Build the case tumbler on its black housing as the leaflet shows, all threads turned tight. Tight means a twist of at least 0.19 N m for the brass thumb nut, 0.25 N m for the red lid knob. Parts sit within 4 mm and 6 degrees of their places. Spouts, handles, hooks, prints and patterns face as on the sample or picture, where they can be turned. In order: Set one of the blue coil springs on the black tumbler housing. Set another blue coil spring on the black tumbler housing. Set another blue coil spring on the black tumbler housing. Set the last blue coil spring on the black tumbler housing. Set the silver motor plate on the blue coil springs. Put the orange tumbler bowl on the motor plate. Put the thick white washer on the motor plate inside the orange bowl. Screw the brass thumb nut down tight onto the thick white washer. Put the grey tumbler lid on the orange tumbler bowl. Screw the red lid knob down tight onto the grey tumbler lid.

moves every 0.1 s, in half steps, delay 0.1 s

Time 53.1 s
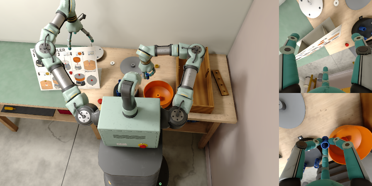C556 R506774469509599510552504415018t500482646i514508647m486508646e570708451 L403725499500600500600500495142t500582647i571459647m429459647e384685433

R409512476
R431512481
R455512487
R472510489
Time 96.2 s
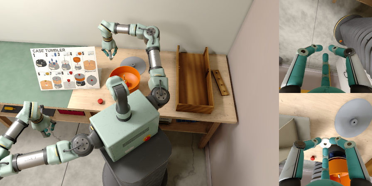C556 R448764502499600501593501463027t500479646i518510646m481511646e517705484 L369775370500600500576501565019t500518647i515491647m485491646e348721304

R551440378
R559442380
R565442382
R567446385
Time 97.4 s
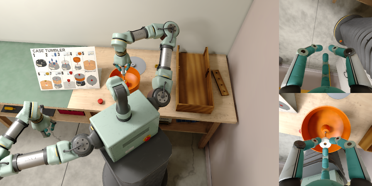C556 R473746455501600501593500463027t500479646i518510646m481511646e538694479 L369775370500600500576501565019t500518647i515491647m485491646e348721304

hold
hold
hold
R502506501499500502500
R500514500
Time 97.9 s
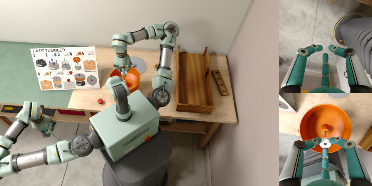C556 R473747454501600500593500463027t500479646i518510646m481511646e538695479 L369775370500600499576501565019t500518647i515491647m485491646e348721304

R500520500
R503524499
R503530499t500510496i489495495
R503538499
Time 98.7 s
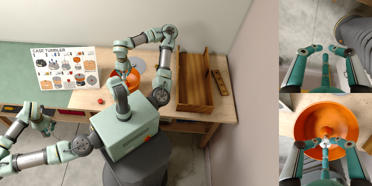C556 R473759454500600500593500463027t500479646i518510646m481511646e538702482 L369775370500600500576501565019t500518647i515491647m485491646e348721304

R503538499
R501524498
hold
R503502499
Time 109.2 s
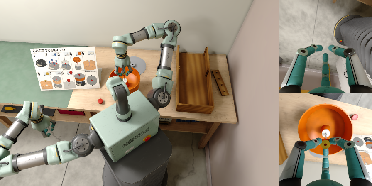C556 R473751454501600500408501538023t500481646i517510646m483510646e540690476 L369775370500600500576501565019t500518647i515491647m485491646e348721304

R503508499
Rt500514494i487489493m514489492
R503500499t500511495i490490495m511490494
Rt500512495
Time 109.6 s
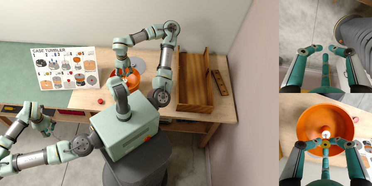C556 R473753454501600500406500534023t500481646i517510646m483510646e539692477 L369775370500600499576501565019t500518647i515491647m485491646e348721304

Ri490491494
Rm511491494
hold
hold
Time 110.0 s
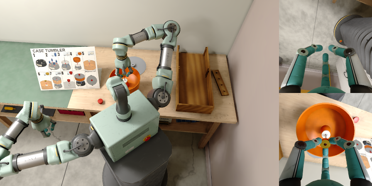C556 R473753455501600500406500534023t500480647i517509646m483510646e539692477 L369775370500600500576501565019t500518647i515491647m485491646e348721304

R503506497
R503516497e497504503
R503534499
R503546499
R503548499
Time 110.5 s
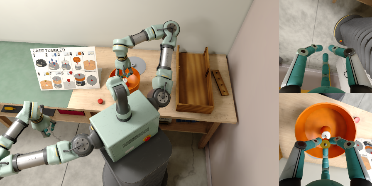C556 R473756454501600500406500534023t500480647i517509646m483510646e539692478 L369775370500600500576501565019t500518647i515491647m485491646e348721304

R503540499
R503526499
R503514499
Rt500514493i488491493m512490493
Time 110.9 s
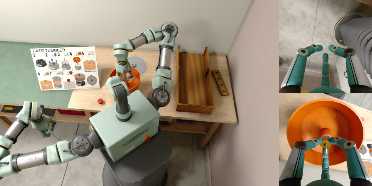C556 R473764455501600500406500534023t500480647i517509646m483510646e538696480 L369775370500600499576501565019t500518647i515491647m485491646e348721304

Rt500515493i486489492m514489492
Rt500516492i484488491m516488491
Rt500517491i483488490m517487490
Rm516487490
R503502499500508500500t500516492
R503502499500550500500
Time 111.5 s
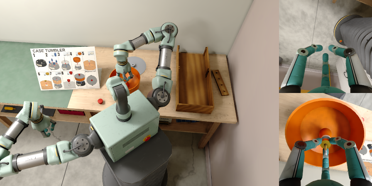C556 R473764454501600500406500534023t500481646i517509646m483510646e538697480 L369775370500600500576501565019t500518647i515491647m485491646e348721304

R503502499500596500500
R503500499499632502500
R503502499502644501500
R503502499502648501500e498512505
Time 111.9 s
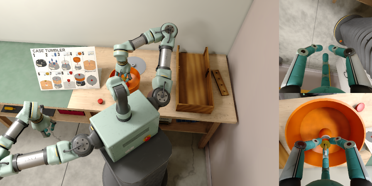C556 R473764454501600500430500572023t500481646i517509645m483510646e538698480 L369775370500600500576501565019t500518647i515491647m485491646e348721304

R503502499500648500500
R502500501499650502500
R502502501500650500500
R502502501502648501500
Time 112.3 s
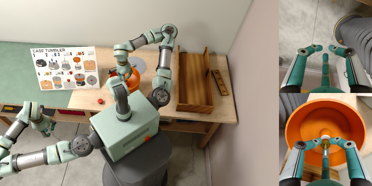C556 R473764454500600500511500599023t500481646i517509645m483510646e538700481 L369775370500600500576501565019t500518647i515491647m485491646e348721304

R502502501502648501500e496512505
R502500501502648501500
R502500501500650500500
R502502501500648500500
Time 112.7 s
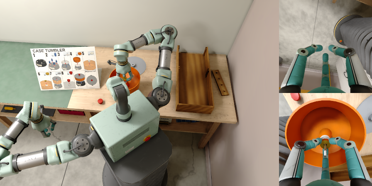C556 R473764454500600500584500554023t500481646i517509645m483510646e537703482 L369775370500600500576501565019t500518647i515491647m485491646e348721304

R502502501500648500500
R502502501502648501500
R502502501502650501500
R502502501502650501500e498516505
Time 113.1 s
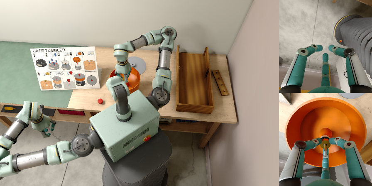C556 R473764454500600500595500469023t500481646i517509645m483510646e537706483 L369775370500600500576501565019t500518647i515491647m485491646e348721304

R504500502500648500500
R504502502500648500500i485487491m516486491
R504502502500648500500
R504502502500650500500
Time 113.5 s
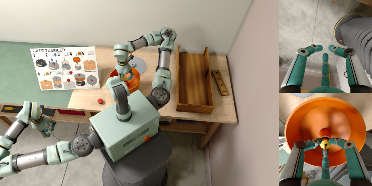C556 R473764454500600500536500407023t500481646i517510645m483510646e537709484 L369775370500600500576501565019t500518647i515491647m485491646e348721304

R504502502500650500500
R504502502500650500500
R504502502500648500500e494520504
R504502502500648500500
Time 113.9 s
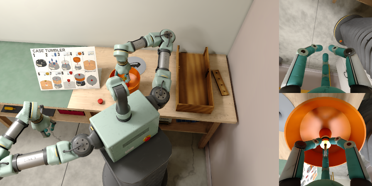C556 R473764454500600500450500413023t500481646i517509646m483510646e536713485 L369775370500600500576500565019t500518647i515491647m485491646e348721304

R504502500500640500500
R504502500500600500500
R504502500500552500500
hold
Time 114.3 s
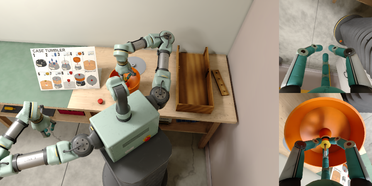C556 R473764454500600500403500476023t500481646i517509646m483510646e535716486 L369775370500600500576501565019t500518647i515491647m485491646e348721304

hold
hold
R504502500500498500500t500513494i487491493m512490493
R504502500500496500500t500504498i496497498m504496498
R504502500500488500500t500499500i501500500m499500500
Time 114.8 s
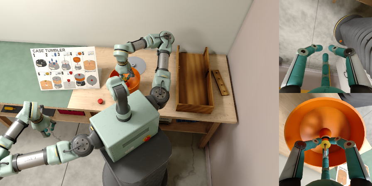C556 R473764454500600500401500483023t500481646i517509646m483510646e535716486 L369775370500600500576501565019t500518647i515491647m485491646e348721304

R504500500500472500500t500498500i502501500m498501500
R504496500500434500500t500497500i503501500m497501500
R504492502500394500500t500497500i503501500m497502500
R502492501500366500500t500497500
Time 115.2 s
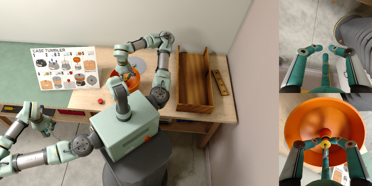C556 R473764454500600500406500467028t500478646i519511646m481511646e535716486 L369775370500600500576501565019t500518647i515491647m485491646e348721304

R503494499500356500500
R503496497500354500500i501501500m499501500
R503498499500354500500t500499500m499500500
R503498499500354500500m499500500
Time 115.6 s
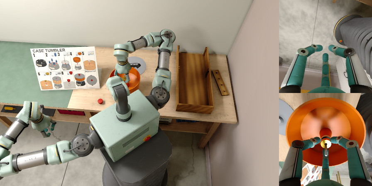C556 R473764455500600500460500408033t500475646i522512646m479513646e536712485 L369775370500600499576501565019t500518647i515491647m485491646e348721304

R503498499500354500500i501501501e501472492
R503496499500354500500
R503496499500354500500t500499500
R501498498500354500500
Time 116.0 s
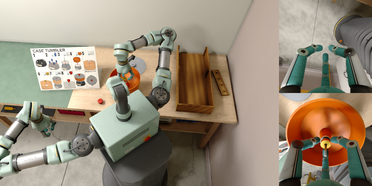C556 R473764455500600500546500411035t500475646i523513647m478513646e537707483 L369774370500600500576501565019t500518647i515491647m485491646e348721304

R501498498500354500500
R501498498500354500500
R503498499500354500500
R503498499500354500500
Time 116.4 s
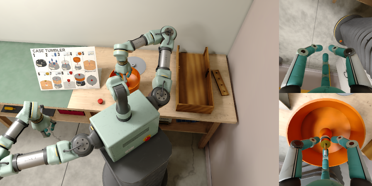C556 R473764455500600500598500479036t500474646i523513647m478513646e537705483 L369775370500600499576501565019t500518647i515491647m485491646e348721304

R503498499500354500500
R503498499500354500500
R503498499500354500500
R503498499500354500500e502484495
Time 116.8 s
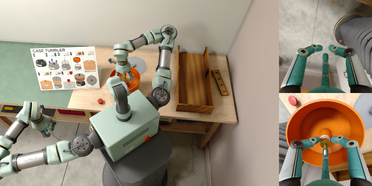C556 R473764455500600500579499562036t500474646i523513647m478513646e537702482 L369775370500600499576501565019t500518647i515491647m485491646e348721304

R503498499500354500500
R503498499500354500500
R503498499498354499500
R503498499498354499500
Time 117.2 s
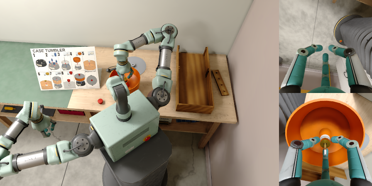C556 R473764455500600501503499600036t500474646i523513647m478513646e538700481 L369775370500600500576501565019t500518647i515491647m485491646e348721304

R503498499500354500500
R503498499500354500500e499482493
R503498499500360500500
R501498498500402500500
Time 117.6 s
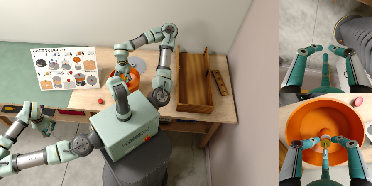C556 R473764455500600500425500566036t500474646i523513647m478513646e538698480 L369775370500600499576501565019t500518647i515491647m485491646e348721304

R501498498500450500500
hold
hold
R503498499500500500500
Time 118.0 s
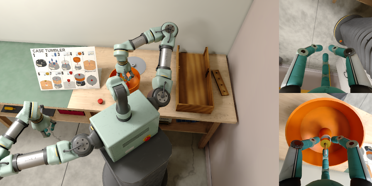C556 R473764455500600500404500528036t500474646i523513647m478513646e538696480 L369775370500600500576501565019t500518647i515491647m485491646e348721304

hold
Rt500503501i496498500m503498501
Rt500504501i495498500
R503498499500502500500t500505500i495497500m504498500
R503498499500504500500t500506500i495497500m505497500
Rt500506500i499500500m505497500
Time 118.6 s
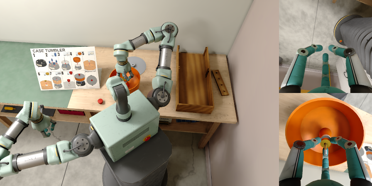C556 R473764455500600500404500528028t500478647i519511647m481511647e538696480 L369775370500600500576501565019t500518647i515491647m485491646e348721304

R503498499500508500500t500501500m505497500
R503498499500520500500t500505498i493496497m505497498
R503502499500560500500t500511495i484491493m512493493
R503504499500604500500t500513494i482489491m514491491
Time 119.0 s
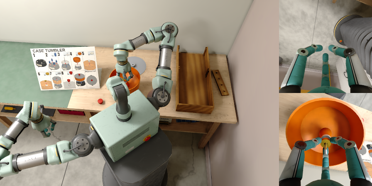C556 R473764455501600500407500536025t500479647i519511647m484510647e538696480 L369775370500600500576501565019t500518647i515491647m485491646e348721304

R503504499502634501500i483491491
R503502499502646501500t500514493i482490490m515490491
R503502499502648501500t500515493i480489489m517489490
R503502499499650502500t500517492i478488488m519488488
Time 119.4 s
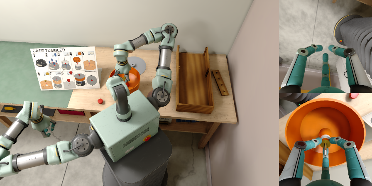C556 R473764455500600500459500591023t500480647i518510647m484510646e538699481 L369775370500600500576501565019t500518647i515491647m485491646e348721304

R502502501499650502500i479488488e500514504
R502502501500648500500
R502502501500648500500
R502502501502648501500
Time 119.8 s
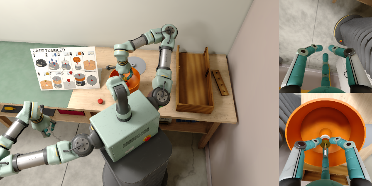C556 R473764454500600500545500589023t500480647i517510647m484509646e538701481 L369775370500600500576501565019t500518647i515491647m485491646e348721304

R502502501502650501500
R502502501502650501500
R502502501500650500500
R502500501500648500500
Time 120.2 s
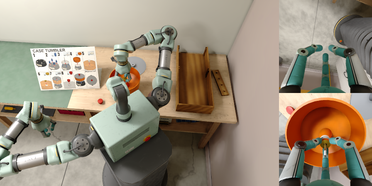C556 R473764454500600500598500520023t500481646i517510647m484510646e537704482 L369775370500600500576501565019t500518647i515491647m485491646e348721304

R502502501500648500500e498514505
R502502501502650501500
R502502501502650501500
R502502501500650500500
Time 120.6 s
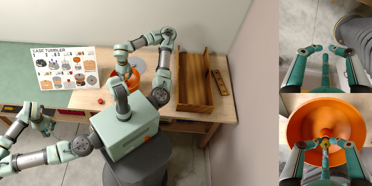C556 R473764454500600500577500436023t500481646i517510647m484510646e537706483 L369775370500600500576501565019t500518647i515491647m485491646e348721304

R504502502500648500500
R504500502500648500500
R504500502502648501500
R502502501502650501500
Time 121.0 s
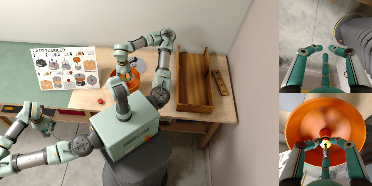C556 R473764454500600500499500400023t500481646i517510647m484510646e536710484 L369775370500600500576501565019t500518647i515491647m485491646e348721304

R502502501502650501500e495522507
R502502501500650500500
R504500502499648502500
R502502501499640502500
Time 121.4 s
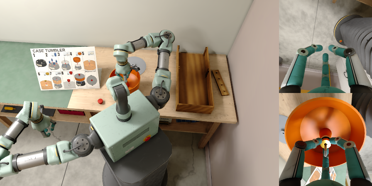C556 R473764454501600500421501439023t500481646i517510647m484510646e535714485 L369775370500600500576501565019t500518647i515491647m485491646e348721304

R504502502500600500500
R503500499500552500500
hold
hold
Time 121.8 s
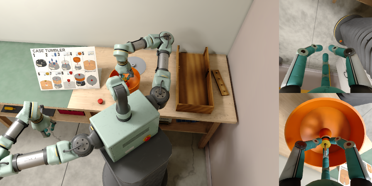C556 R473764454500600500401500489023t500481646i518510647m484510646e534717486 L369775370500600500576501565019t500518647i515491647m485491646e348721304

hold
Rt500512495i484491492m515490492
R502500501500494500500t500504499i494497498m505496498
R502500501500486500500t500499500i501500500m499500500
R504500502500470500500t500498500i502501500m498501500
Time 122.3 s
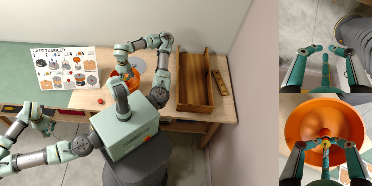C556 R473764454500600500401500488024t500480647i518511647m484510646e534717486 L369775370500600500576501565019t500518647i515491647m485491646e348721304

R504498500502432501500t500497500i502501500m497502500
R504496500502392501500t500496500i503502500m497502500
R503496499500364500500t500496500i504502500m496502500
R503496499500354500500i502501499
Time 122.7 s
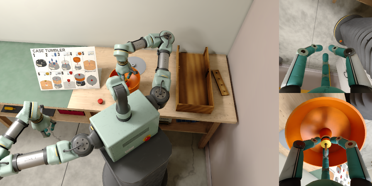C556 R473764455500600500415500447031t500476647i521512647m480512646e535716486 L369775370500600499576501565019t500518647i515491647m485491646e348721304

R501496498500352500500e505472493
R503498499500352500500
R503498499500352500500
R503498499500354500500m499500500
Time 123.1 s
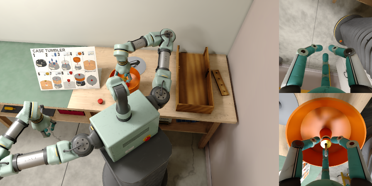C556 R473764455500600500488500401035t500474647i522513646m478513646e536711484 L369775370500600499576501565019t500518647i515491647m485491646e348721304

R503498499500354500500
R503498499500352500500
R503498499500352500500
R501498498500352500500
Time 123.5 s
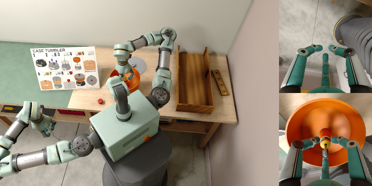C556 R473764455500600500569500428036t500474647i522513646m477513646e537708484 L369775370500600500576501565019t500518647i515491647m485491646e348721304

R503498499500352500500e501478494
R503496499500352500500
R503498499500352500500
R503498499500352500500
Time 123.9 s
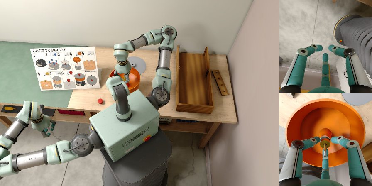C556 R473764455500600500600500509036t500474647i522513646m477513646e537704483 L369775370500600500576501565019t500518647i515491647m485491646e348721304

R503498499500352500500
R503498499500352500500
R501498498500352500500
R503498499500352500500
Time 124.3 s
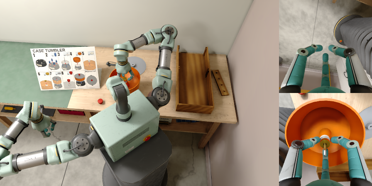C556 R473764455500600500556499583036t500474647i522513646m477513646e538702482 L369775370500600499576501565019t500518647i515491647m485491646e348721304

R503498499500352500500
R503498499498354499500e501482494
R503498499498354499500
R501496498500352500500
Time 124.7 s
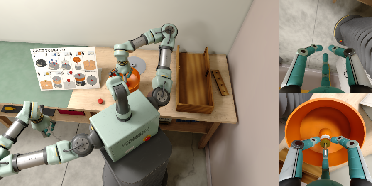C556 R473764455500600500471500596036t500474647i522513646m477513646e538700481 L369775370500600499576501565019t500518647i515491647m485491646e348721304

R503498499500352500500
R503498499500360500500
R503498499500402500500
R503498499500450500500
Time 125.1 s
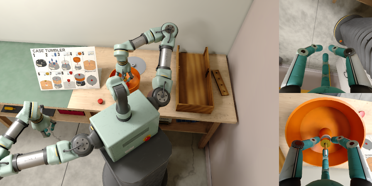C556 R473764455500600500408500540036t500474647i522513646m477513646e538697480 L369775370500600500576501565019t500518647i515491647m485491646e348721304

hold
hold
R501498498500500500500
Rt500505499i497498500m503498500
Rt500506499m504498500
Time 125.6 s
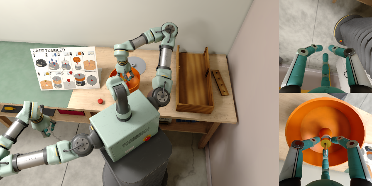C556 R473764455500600500404500528036t500474647i522513646m477513646e538697480 L369775370500600500576501565019t500518647i515491647m485491646e348721304

R503498499500502500500t500506500i497498500m504498500
R503498499500504500500t500502500i497498500m504498500
Rt500499500i497498500m504498500
R503498499500508500500i496498500m504498500
